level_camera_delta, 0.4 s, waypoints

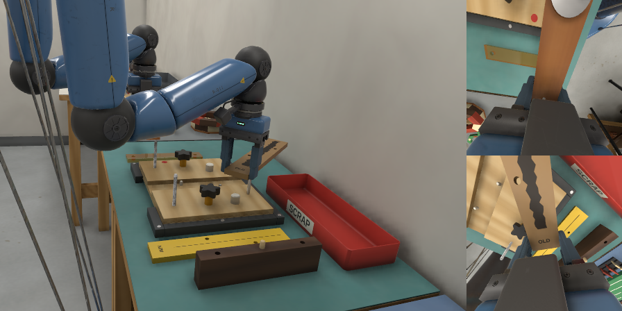R 45 319 821, -1 100 0, 91 1 -40, 55. L -240 317 1180, 0 100 0, -94 0 -35, 40. Base. Camera 1326, 3 33 94, 100 -10 0

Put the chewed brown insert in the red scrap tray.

R642513461500448498487 L500498500500500500487 B500500500
